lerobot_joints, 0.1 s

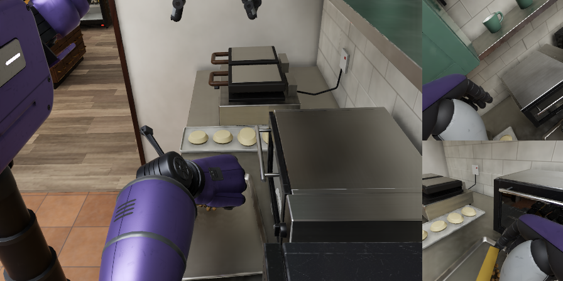R joints 72 32 -90 122 -140 50 -90, 562 108 87, -22 52 -83, 92 39 0, 71, tips 26 15 218, 26 147 219, 11 79 109, -18 75 98, -39 73 89. L joints 122 54 -77 122 91 -99 68, 593 300 532, 0 0 -100, -100 0 0, 168, tips 26 19 216, 37 -182 218, 7 -183 219, -22 -184 213, -49 -181 180. Torso joints 546. Camera 638 -681 774, -6 83 -55, 100 4 -5
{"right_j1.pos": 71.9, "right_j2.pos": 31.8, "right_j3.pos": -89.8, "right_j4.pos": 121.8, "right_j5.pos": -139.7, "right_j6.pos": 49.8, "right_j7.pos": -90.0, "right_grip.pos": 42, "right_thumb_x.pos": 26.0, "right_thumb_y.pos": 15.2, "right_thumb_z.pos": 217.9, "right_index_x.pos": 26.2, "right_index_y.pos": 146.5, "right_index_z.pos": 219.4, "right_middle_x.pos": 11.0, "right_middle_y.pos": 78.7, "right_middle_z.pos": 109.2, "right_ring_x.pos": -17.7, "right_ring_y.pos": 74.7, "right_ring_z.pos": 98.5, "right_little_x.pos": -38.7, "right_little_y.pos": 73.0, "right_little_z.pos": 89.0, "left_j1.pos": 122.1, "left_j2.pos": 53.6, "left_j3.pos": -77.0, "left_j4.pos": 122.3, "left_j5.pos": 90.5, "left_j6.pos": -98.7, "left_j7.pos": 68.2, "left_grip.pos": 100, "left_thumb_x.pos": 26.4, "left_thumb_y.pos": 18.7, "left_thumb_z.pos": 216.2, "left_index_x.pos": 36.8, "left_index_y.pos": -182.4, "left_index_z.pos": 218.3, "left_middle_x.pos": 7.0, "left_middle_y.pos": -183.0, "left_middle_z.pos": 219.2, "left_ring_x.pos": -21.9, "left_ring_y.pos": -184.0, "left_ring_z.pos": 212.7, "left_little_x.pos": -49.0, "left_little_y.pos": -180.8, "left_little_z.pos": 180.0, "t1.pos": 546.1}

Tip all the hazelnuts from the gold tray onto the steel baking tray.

{"right_j1.pos": 66.3, "right_j2.pos": 35.5, "right_j3.pos": -87.2, "right_j4.pos": 121.4, "right_j5.pos": -142.2, "right_j6.pos": 41.7, "right_j7.pos": -87.9, "right_grip.pos": 33, "right_thumb_x.pos": 27.1, "right_thumb_y.pos": 24.8, "right_thumb_z.pos": 217.8, "right_index_x.pos": 27.3, "right_index_y.pos": 137.0, "right_index_z.pos": 219.3, "right_middle_x.pos": 11.0, "right_middle_y.pos": 78.8, "right_middle_z.pos": 109.1, "right_ring_x.pos": -18.1, "right_ring_y.pos": 75.1, "right_ring_z.pos": 98.3, "right_little_x.pos": -37.6, "right_little_y.pos": 72.3, "right_little_z.pos": 89.4, "left_j1.pos": 122.2, "left_j2.pos": 53.5, "left_j3.pos": -77.0, "left_j4.pos": 122.3, "left_j5.pos": 90.5, "left_j6.pos": -98.8, "left_j7.pos": 68.2, "left_grip.pos": 100, "left_thumb_x.pos": 26.4, "left_thumb_y.pos": 18.7, "left_thumb_z.pos": 216.2, "left_index_x.pos": 36.8, "left_index_y.pos": -182.4, "left_index_z.pos": 218.3, "left_middle_x.pos": 7.0, "left_middle_y.pos": -183.0, "left_middle_z.pos": 219.2, "left_ring_x.pos": -21.9, "left_ring_y.pos": -184.0, "left_ring_z.pos": 212.7, "left_little_x.pos": -49.0, "left_little_y.pos": -180.8, "left_little_z.pos": 180.0, "t1.pos": 546.1}
